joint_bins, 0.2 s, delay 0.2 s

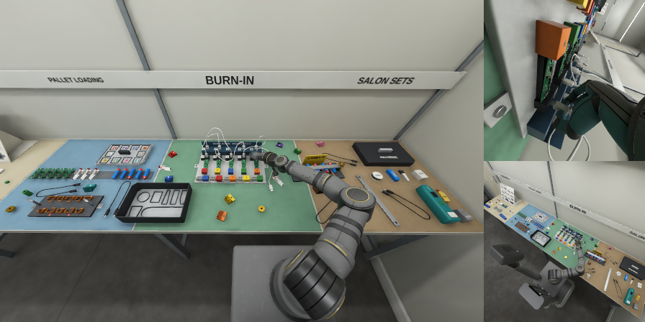R joints 52 88 71 91 -20 0 -137, 661 78 53, 88 -1 -47, 5 100 7, 1, tips 15 29 89, 16 47 92, 6 38 53. Torso joints 548. Base. Head 0 48. Camera 19 159 699, 67 0 -74, 0 -100 0

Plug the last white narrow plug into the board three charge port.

128 131 129 126 127 128 127 0 128 128 128 128 128 128 128 128 128 128 128 128 128 128 128
